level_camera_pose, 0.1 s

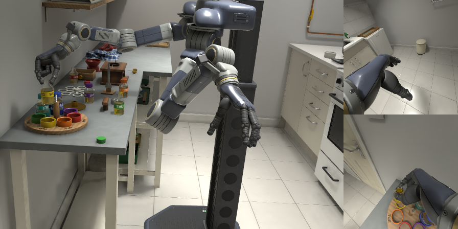R -416 359 1269, 14 81 -57, -97 0 -23, 8, tips 15 31 124, 15 63 125, 7 45 63, -10 43 56, -22 42 51. L 172 362 878, -21 91 -35, -68 12 72, 96, tips 15 12 123, 21 -106 124, 4 -106 125, -13 -107 122, -28 -104 102. Base. Camera 546, 2 34 94, 100 -7 0
R396590567514581443403500477008t500500500i500500500m500500500r500500500l500500500 L543590469479591465432512572096t500500500i500500500m500500500r500500500l500500500 B500500500

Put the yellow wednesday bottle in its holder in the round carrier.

R395600568512581443402500479000t502517495i503483494l501499500 L543590470479591464432512572096
